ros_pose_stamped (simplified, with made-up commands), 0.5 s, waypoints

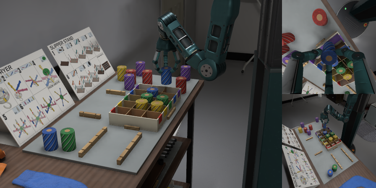R 291 -223 161, 0 -1 -100, -2 100 -1, 43, tips 0 -30 151, 25 14 151, -26 15 152. Base. Camera 341 1418 729, 4 -92 -39, -100 -3 -2
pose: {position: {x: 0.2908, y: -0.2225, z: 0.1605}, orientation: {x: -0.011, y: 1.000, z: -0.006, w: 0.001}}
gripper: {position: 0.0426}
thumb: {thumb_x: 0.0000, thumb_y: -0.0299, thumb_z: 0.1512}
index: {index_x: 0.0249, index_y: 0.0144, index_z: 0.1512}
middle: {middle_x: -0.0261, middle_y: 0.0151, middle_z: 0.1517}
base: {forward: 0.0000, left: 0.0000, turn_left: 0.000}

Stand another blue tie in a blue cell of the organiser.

pose: {position: {x: 0.2893, y: -0.1430, z: 0.1478}, orientation: {x: -0.053, y: 0.999, z: 0.002, w: 0.002}}
gripper: {position: 0.0267}
thumb: {thumb_x: 0.0000, thumb_y: -0.0225, thumb_z: 0.1493}
index: {index_x: 0.0147, index_y: 0.0090, index_z: 0.1473}
middle: {middle_x: -0.0143, middle_y: 0.0088, middle_z: 0.1474}
base: {forward: -0.0001, left: 0.0000, turn_left: 0.000}
